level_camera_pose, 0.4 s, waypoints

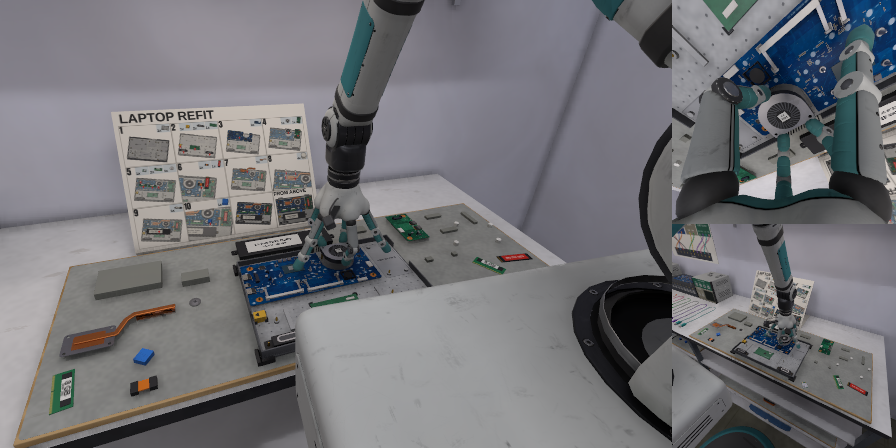R 29 445 633, 0 100 0, -38 0 93, 59, tips 0 -38 146, 96 -31 142, 22 30 146, -22 30 146, -95 -31 143. Base. Camera 501, 3 52 85, 100 -5 0
R507611408500600500462500593059t500500500i500500500m500500500r500500500l500500500 B500500500

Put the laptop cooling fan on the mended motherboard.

R507613409500600500463500593044t500510497i503499498m499492498r501492498l496499496
